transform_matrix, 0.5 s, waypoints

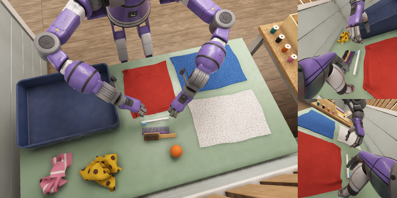R 552 -116 88, 0 0 -100, 45 89 0, 67, tips 15 6 124, 21 88 126, 4 89 125, -13 88 121. L 599 86 87, 0 0 -100, -57 82 0, 42, tips 15 -19 124, 21 -75 126, 4 -75 125, -13 -76 121. Base. Camera 883 -133 1040, -36 10 -93, 25 97 1
right matrix: -0.892 0.453 -0.002 0.552 0.453 0.892 0.001 -0.116 0.002 0.001 -1.000 0.088; gripper: 0.067; thumb: 0.015 0.006 0.124; index: 0.021 0.088 0.126; middle: 0.004 0.089 0.125; ring: -0.013 0.088 0.121
left matrix: -0.822 -0.569 -0.004 0.599 -0.569 0.822 0.001 0.086 0.003 0.003 -1.000 0.087; gripper: 0.042; thumb: 0.015 -0.019 0.124; index: 0.021 -0.075 0.126; middle: 0.004 -0.075 0.125; ring: -0.013 -0.076 0.121
base: 0.000 0.000 0.000

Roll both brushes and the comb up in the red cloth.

right matrix: -0.604 0.797 0.000 0.531 0.797 0.604 0.002 -0.137 0.002 0.001 -1.000 0.114; gripper: 0.068; thumb: 0.015 0.006 0.125; ring: -0.013 0.088 0.122
left matrix: -0.365 -0.931 0.000 0.653 -0.931 0.365 0.002 0.045 -0.002 0.001 -1.000 0.085; index: 0.021 -0.076 0.126; ring: -0.012 -0.076 0.121
